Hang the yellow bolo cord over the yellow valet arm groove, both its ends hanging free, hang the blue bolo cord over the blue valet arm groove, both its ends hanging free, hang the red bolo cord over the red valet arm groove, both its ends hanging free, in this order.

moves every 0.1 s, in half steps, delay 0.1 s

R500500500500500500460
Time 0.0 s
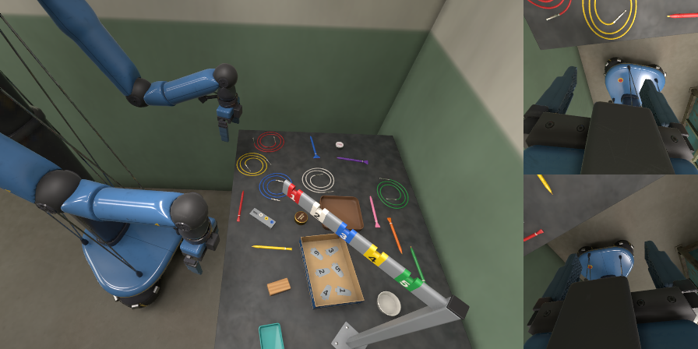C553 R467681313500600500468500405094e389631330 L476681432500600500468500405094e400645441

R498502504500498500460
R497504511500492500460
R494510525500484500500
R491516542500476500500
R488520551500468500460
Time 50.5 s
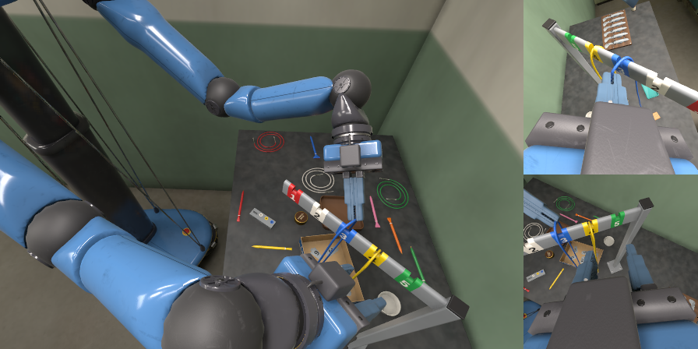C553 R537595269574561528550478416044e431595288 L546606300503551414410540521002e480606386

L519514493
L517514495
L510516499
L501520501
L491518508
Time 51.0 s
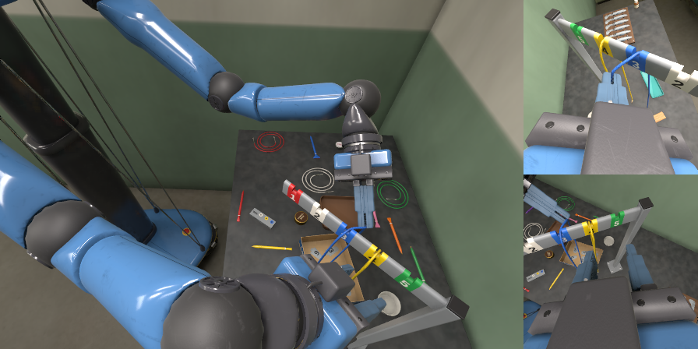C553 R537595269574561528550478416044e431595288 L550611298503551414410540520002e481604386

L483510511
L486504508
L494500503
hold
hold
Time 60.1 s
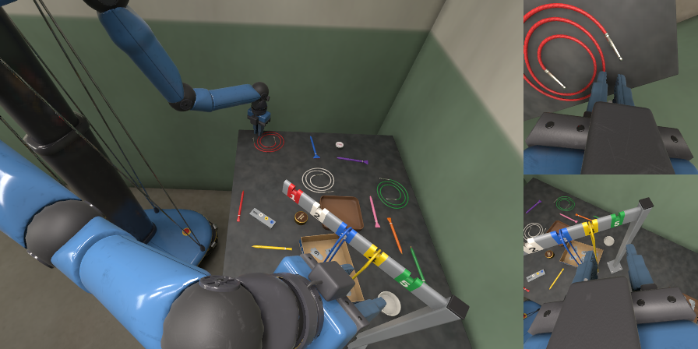C553 R537595269574561528550478416044e431595288 L503727476500600500417500556014e436647438

L496506504
L490504507
L487504507
L487504507
L491496505
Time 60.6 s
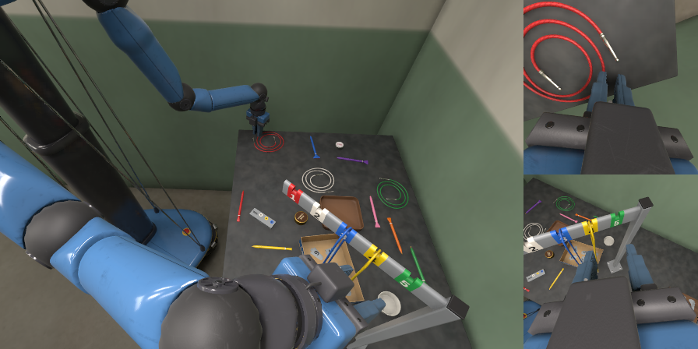C553 R536595269574561528550478416044e431595288 L501727477501600500417500556015e434647438

L496490501
L510492493
L519496485
L514504489
L506510497
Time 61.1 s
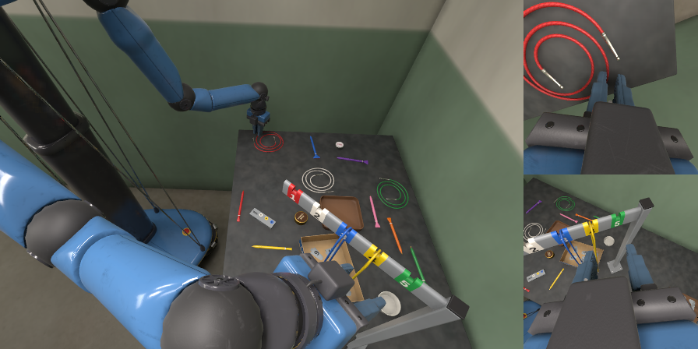C553 R536595269574561528550478416044e431595288 L503726475500600500417500556014e436647438

L500510500
L499508501
L499506501
hold
hold
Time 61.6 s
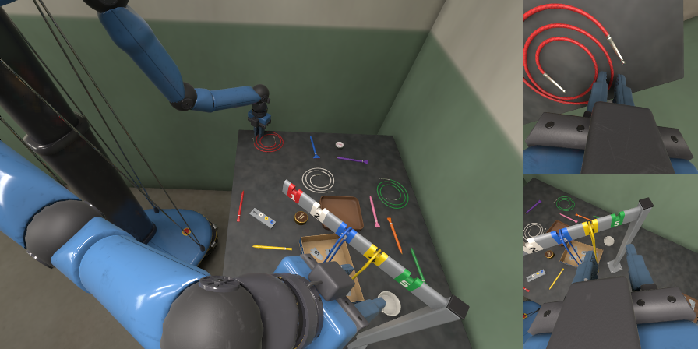C553 R536595269574561528550478416044e431595288 L504728475500600500417500556014e436647439

hold
L500504500500500500486
hold
hold
hold
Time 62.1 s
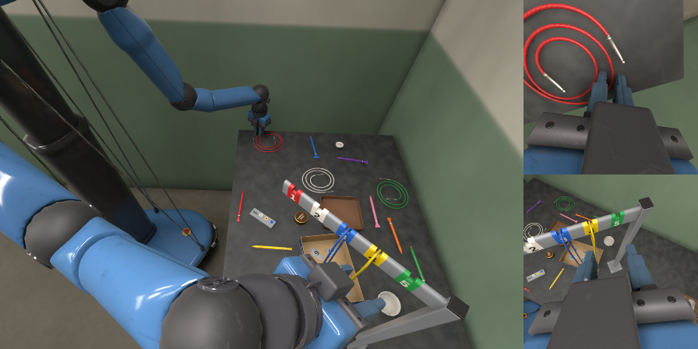C553 R536595269574561528550478416044e431595288 L503728475500600500417500556005e437647439

hold
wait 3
L500498500
L500492500
L500482500
L500474500500500497500
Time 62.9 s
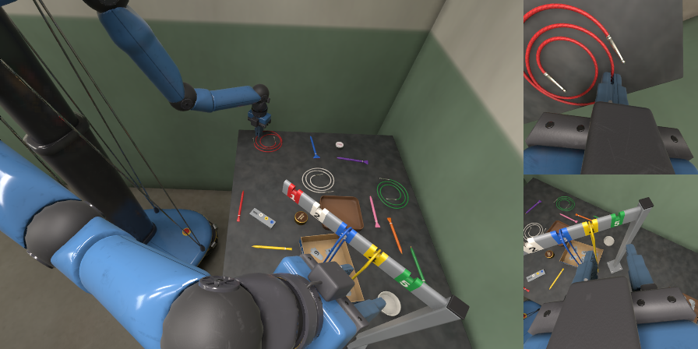C553 R537595269574561528550478416044e431595288 L504727475500600500417500556003e436647438

L501464499499498496500
L502458496497496494500
L503452494496496493500
L506446494493496490500
L510438493490496487500
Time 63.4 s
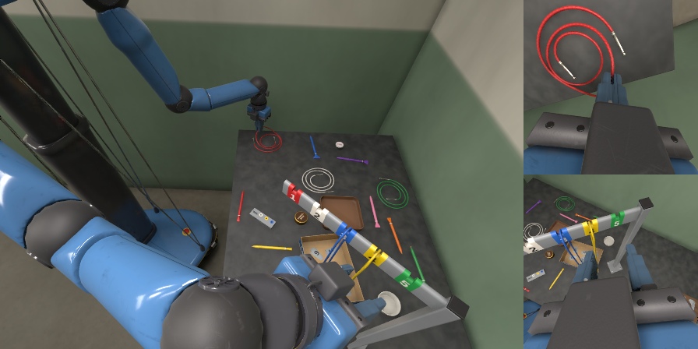C553 R536595269574561528550478416044e431595288 L504716474506600498416506554003e431648436

L510432490489494486500
L512424489488494484500
L512418486485492484500
L515414483482492481500
L516412482479492478500
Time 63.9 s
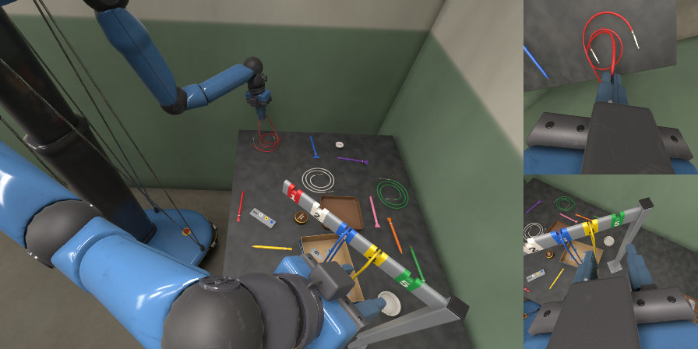C553 R536595269574561528550478416044e431595288 L508695471521597487415525547003e428649436

L516410482478492477500
L517408481475492477500
L517408481474494475500
L516406479474494475500
L515404481471494478500
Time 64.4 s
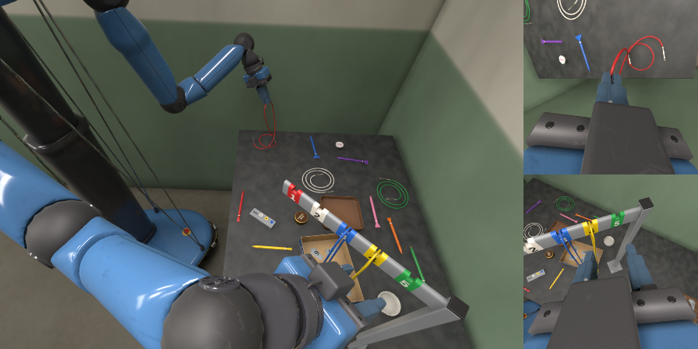C553 R537595269574561528550478416044e431595288 L512669465544584469421553532003e428649438

L513402482472494480500
L513398482472496480500
L510396479471498481500
L508396479471498484500
L506396478472498488500
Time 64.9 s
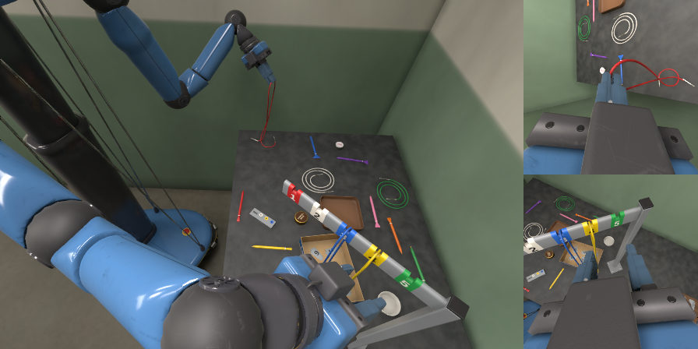C553 R537595269574561528550478416044e431595288 L515641460560563451432573511003e432647444

L505398473473500489500
L505402468475500491500
L505406462478500494500
L504412455480502497500
L503420445482504498500
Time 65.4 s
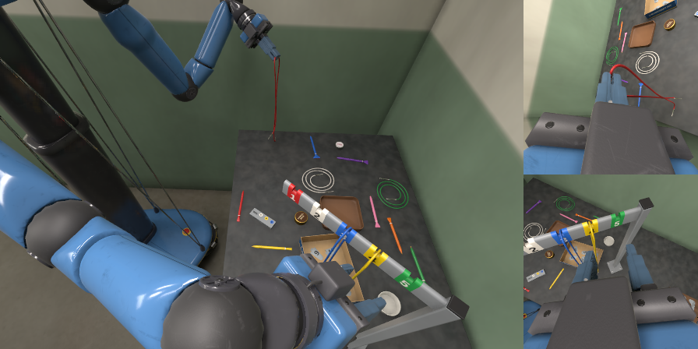C553 R536595269574561528550478416044e431595288 L517611449564545438438578492003e439643450

L501428438483506500500
L500436431486508503500
L500442425486508505500
L502452418488510508500
L503464411491512508500
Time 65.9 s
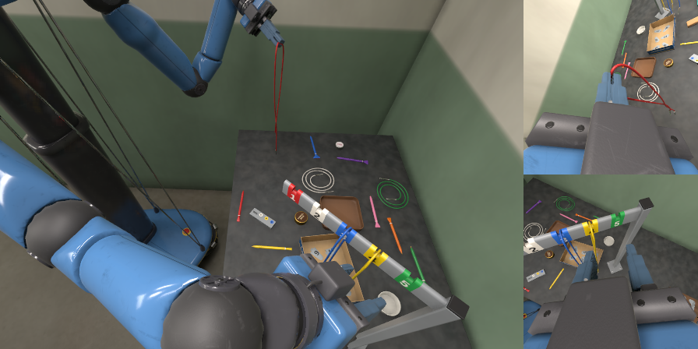C553 R536595269574561528550478416044e431595288 L517595431559538429435575486003e449640449

L505472404493512510500
L505480401494512511500
L502488398497512511500
L502492395497512511500
L500494395497512511500
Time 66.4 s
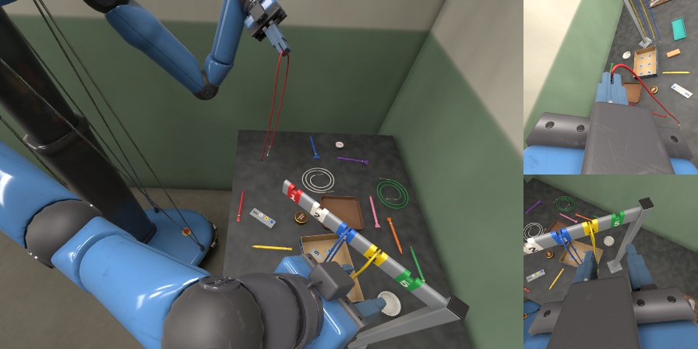C553 R537595269574561528550478416044e431595288 L518589404546540421426566491003e458637438

L497498395498514513500
L497502395498514513500
L494506395500514511500
L490508396501514513500
L488508398501514513500
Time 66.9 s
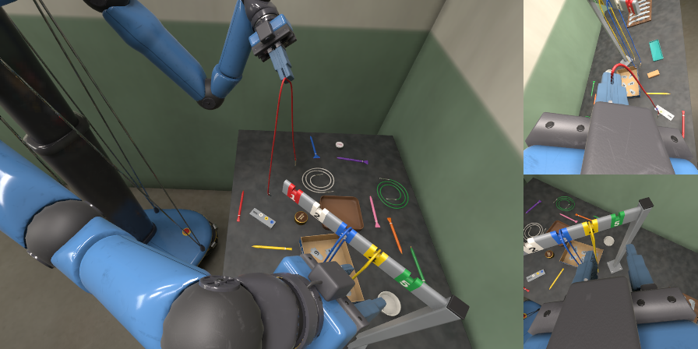C553 R537595269574561528550478416044e431595288 L517590371528544415417556502003e464635423

L485508401503512511500
L482508403503512511500
L479508412503512511500
L479508420501510510500
L480506430501508507500
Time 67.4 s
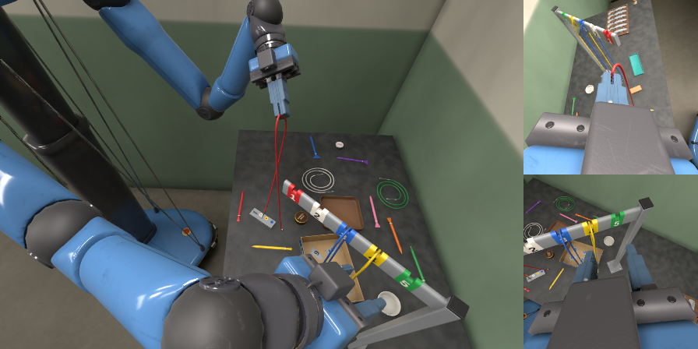C553 R537595269574561528550478416044e431595288 L513592347514548413412547512003e465632408

L482504440503508506500
L481504449503506506500
L483504456501506504500
L487502466501504504500
L488500473500504503500
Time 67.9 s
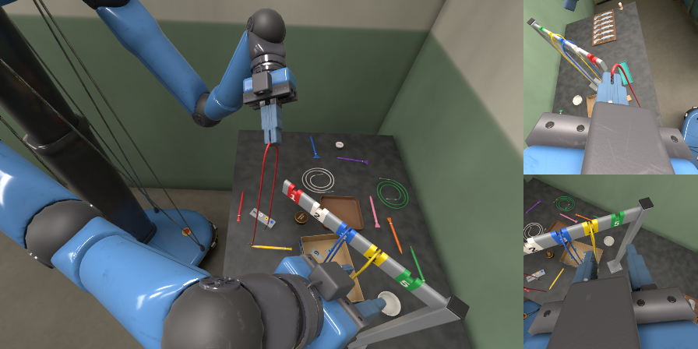C553 R537595269574561528550478416044e431595288 L508594331505550414411541519003e464630400

L491500481500502503500
L493500490
L497500497500500500500
L499500499
hold
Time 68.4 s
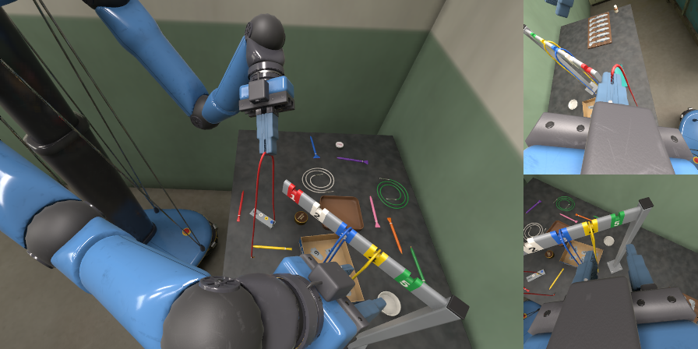C553 R537595269574561528550478416044e431595288 L506594327503551414411540520003e464630398

hold
hold
hold
L503500497
L509504495
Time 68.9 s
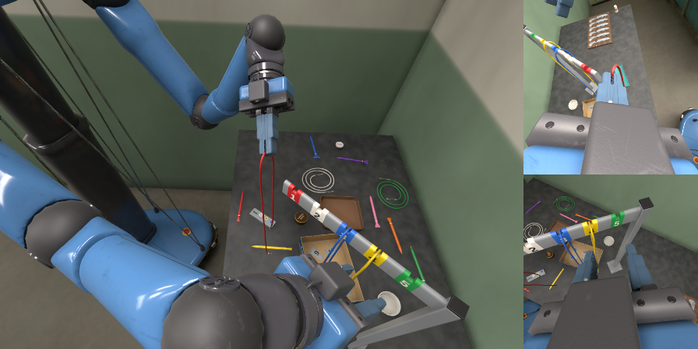C553 R537595269574561528550478416044e431595288 L506594327503551414411540520003e464630398

L513506490500502500500
L516506485
L520506481
L522504479
L520502481
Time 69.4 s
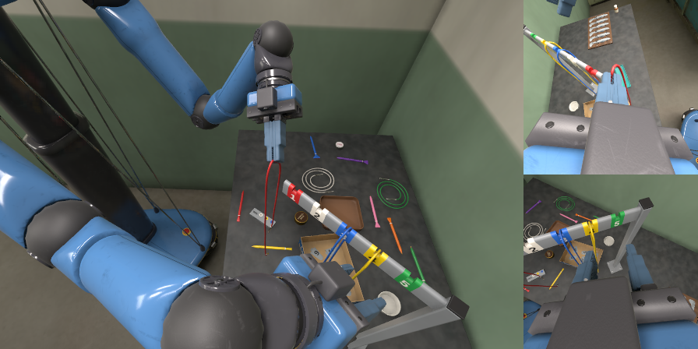C553 R537595269574561528550478416044e431595288 L511596323502551414411540521003e465628397

L520500481
L520498481
L520498481
L520500481
L519500482
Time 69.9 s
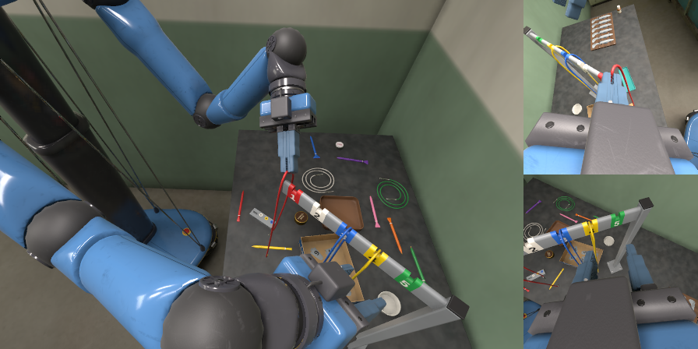C553 R537595269574561528550478416044e431595288 L517596317502551414411540521003e468625394

L513498488
L507498493
L503500497
hold
L500498500
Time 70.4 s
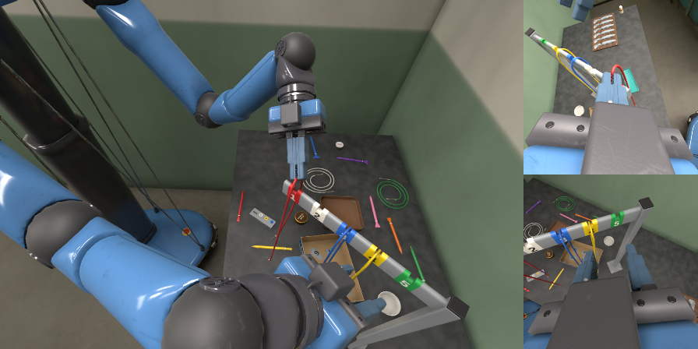C553 R537595269574561528550478416044e431595288 L520596315503551414411540521003e469623393

hold
hold
hold
hold
hold
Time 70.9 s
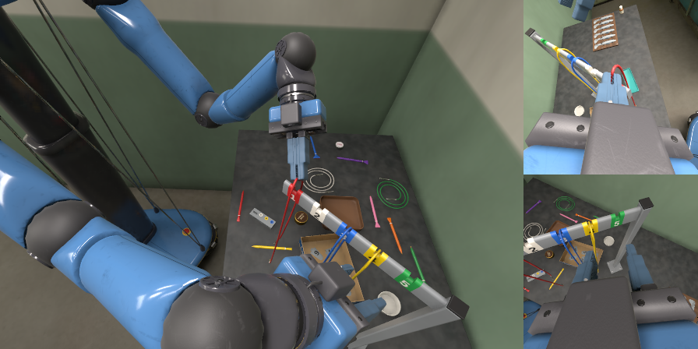C553 R537595269574561528550478416044e431595288 L520596315503551414411540521003e469623393

hold
hold
hold
hold
hold
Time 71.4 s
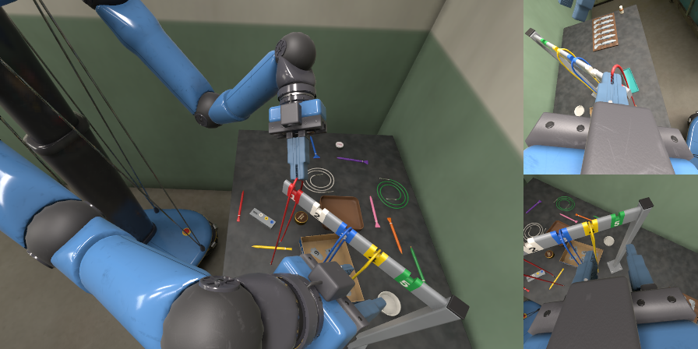C553 R537595269574561528550478416044e431595288 L520596315503551414411540521003e469623393

hold
hold
hold
hold
hold
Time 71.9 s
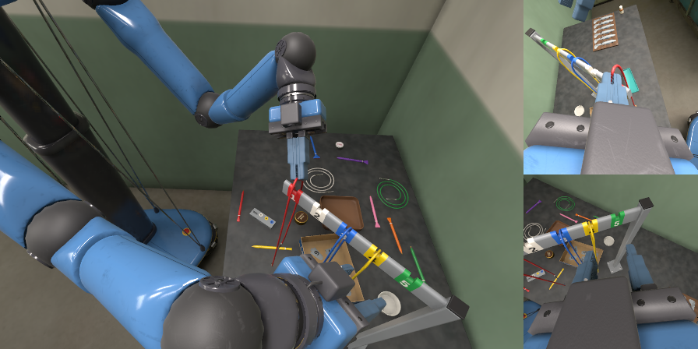C553 R537595269574561528550478416044e431595288 L520596315503551414411540521003e469623393

hold
hold
hold
hold
hold
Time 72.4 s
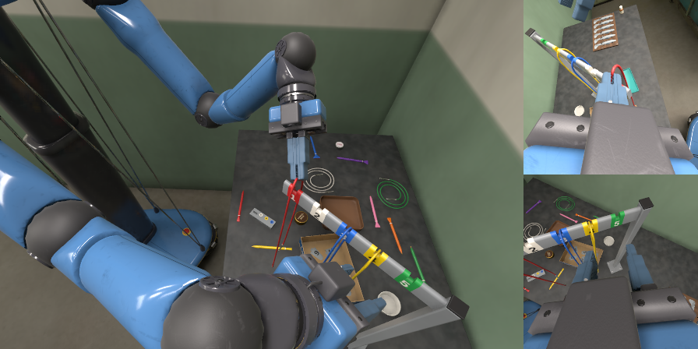C553 R537595269574561528550478416044e431595288 L520596315503551414411540521003e469623393

hold
hold
hold
hold
hold
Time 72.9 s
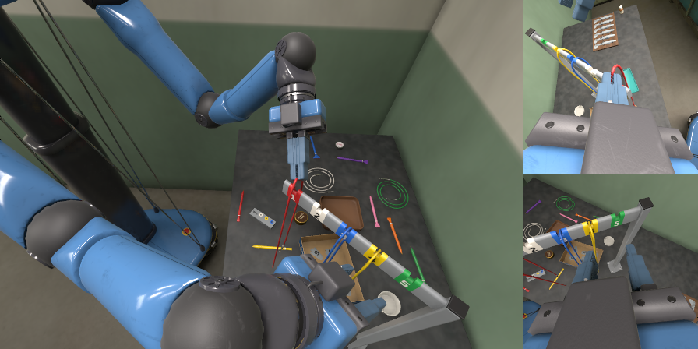C553 R537595269574561528550478416044e431595288 L520596315503551414411540521003e469623393

hold
hold
hold
hold
hold
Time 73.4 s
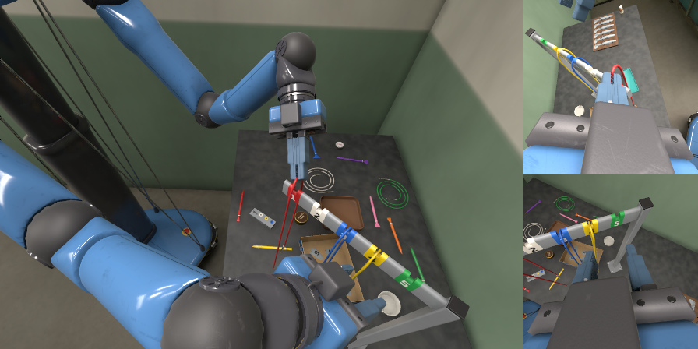C553 R537595269574561528550478416044e431595288 L520596315503551414411540521003e469623393

hold
hold
hold
hold
hold
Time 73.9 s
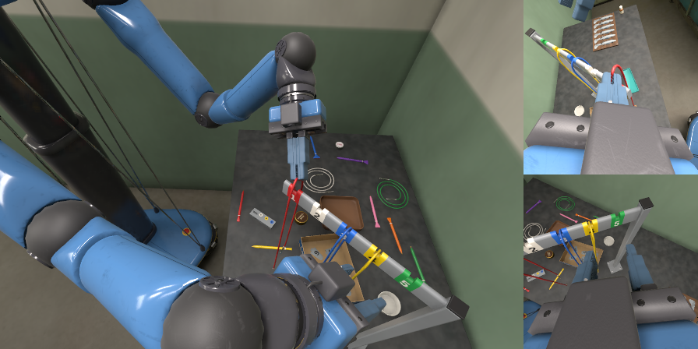C553 R537595269574561528550478416044e431595288 L520596315503551414411540521003e469623393

hold
L497512511
L498526524500500503500
L505532526
L515532522
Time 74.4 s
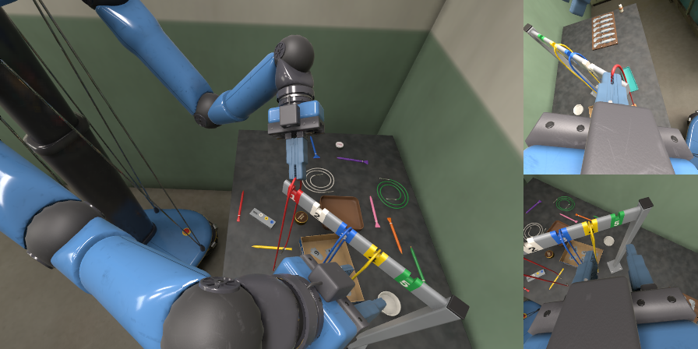C553 R536595269574561528550478416044e431595288 L520600318502551414410539521003e467626396

L521526513
L523518503
L524514496
L524514491
L523514489
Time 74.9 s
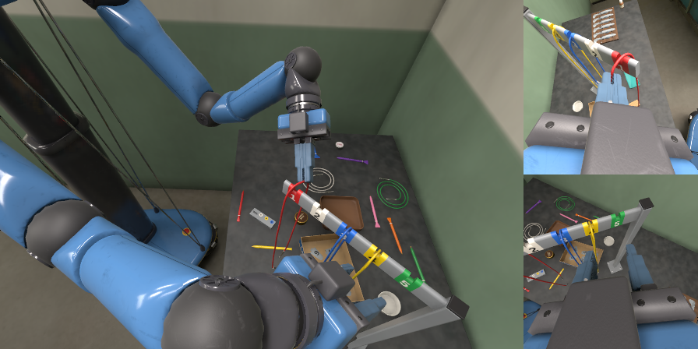C553 R537595269574561528550478416044e431595288 L526606319502551414410539521003e468626397

L519514493
L511518497
L503520503
L491516508
L484508510
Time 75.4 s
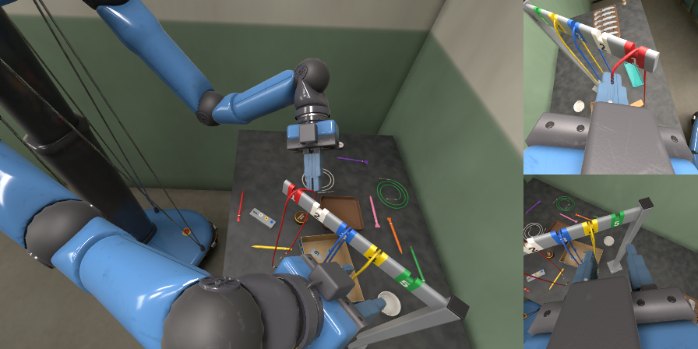C553 R537595269574561528550478416044e431595288 L529611318502551414410539521003e468627398

L487504507
hold
L500500500500500500500
L500500500
hold
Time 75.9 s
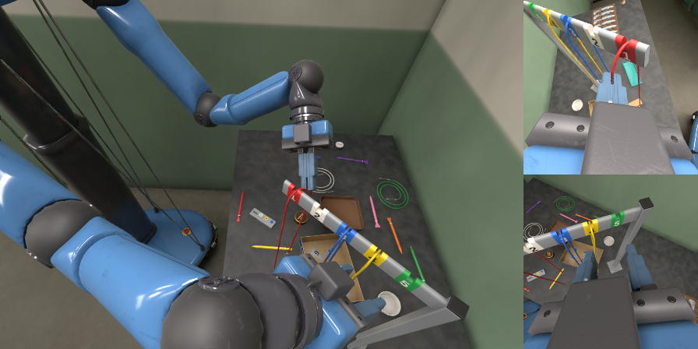C553 R537595269574561528550478416044e431595288 L527612320502551414410539521003e467628398

hold
L499500501500500500520
hold
hold
hold
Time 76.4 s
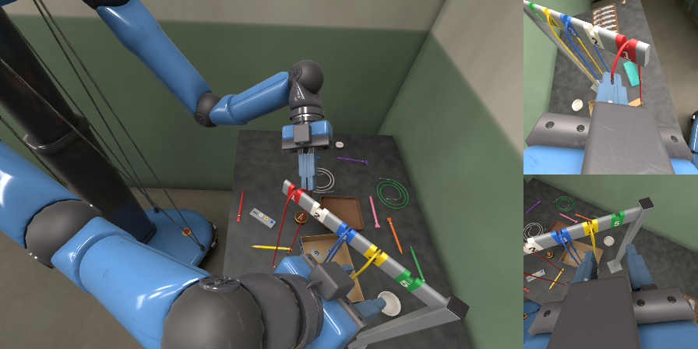C553 R536595269574561528550478416044e431595288 L527612320502551414410539521019e466628399

hold
hold
L500498500
L504490504
L507478510
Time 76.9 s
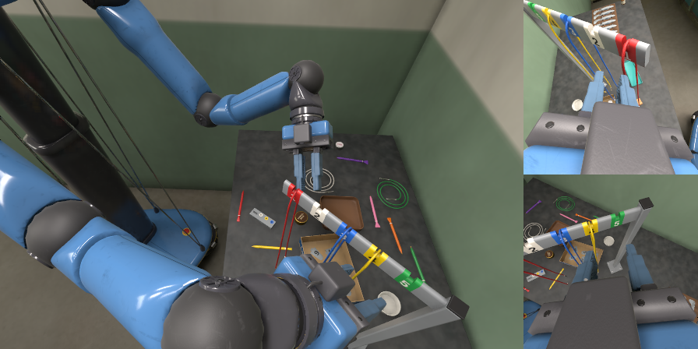C553 R537595269574561528550478416044e431595288 L528611320502551414410539521023e467627399

L515458522
L525440532500500500540
L534434542500500500540
L540434548500500500540
L546444551500500500540
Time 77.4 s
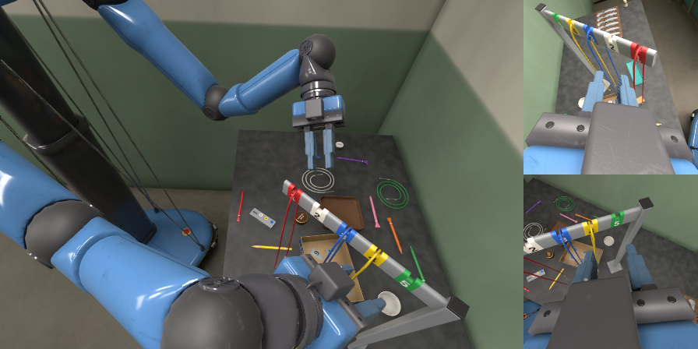C553 R536595269574561528550478416044e431595288 L534598328502551414410539520025e477618401

L544458549500500500538
L534472539
L522482523
L510492510
hold
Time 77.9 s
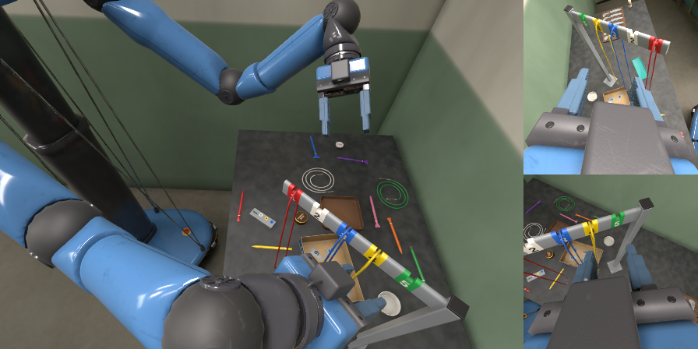C553 R537595269574561528550478416044e431595288 L544589338502551414410539521070e484611405

hold
hold
hold
hold
hold
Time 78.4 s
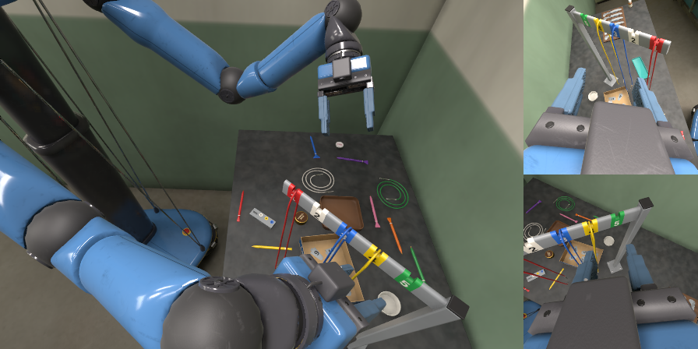C553 R537595269574561528550478416044e431595288 L544589338502551414410539520070e484612405

hold
hold
hold
hold
hold
